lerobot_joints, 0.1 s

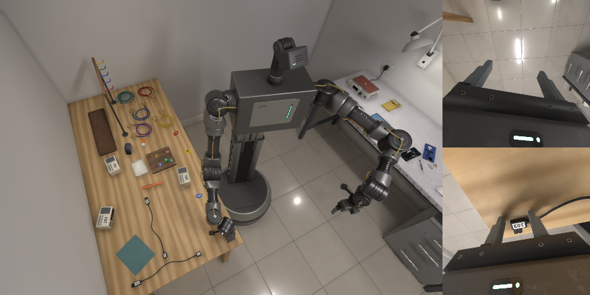R joints 22 7 1 57 -54 -75 -56, 503 -253 17, -3 10 -99, -97 -26 0, 49. L joints 82 42 -104 89 -71 -5 136, 531 344 240, 0 0 -100, 0 100 0, 95. Torso joints 945. Base. Camera 832 -396 1450, -54 12 -83, 17 99 3
{"right_j1.pos": 21.8, "right_j2.pos": 7.3, "right_j3.pos": 1.3, "right_j4.pos": 57.1, "right_j5.pos": -54.0, "right_j6.pos": -75.2, "right_j7.pos": -56.3, "right_grip.pos": 45, "left_j1.pos": 82.4, "left_j2.pos": 42.0, "left_j3.pos": -103.8, "left_j4.pos": 88.6, "left_j5.pos": -71.0, "left_j6.pos": -5.1, "left_j7.pos": 136.4, "left_grip.pos": 86, "t1.pos": 945.0, "forward.pos": 0.0, "left.pos": 0.0, "turn_left.pos": 0.0}

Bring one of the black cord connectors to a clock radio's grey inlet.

{"right_j1.pos": 21.7, "right_j2.pos": 7.2, "right_j3.pos": 1.4, "right_j4.pos": 57.2, "right_j5.pos": -54.1, "right_j6.pos": -75.3, "right_j7.pos": -56.2, "right_grip.pos": 8, "left_j1.pos": 82.4, "left_j2.pos": 42.0, "left_j3.pos": -103.8, "left_j4.pos": 88.5, "left_j5.pos": -71.0, "left_j6.pos": -5.1, "left_j7.pos": 136.4, "left_grip.pos": 86, "t1.pos": 945.0, "forward.pos": 0.0, "left.pos": 0.0, "turn_left.pos": 0.0}
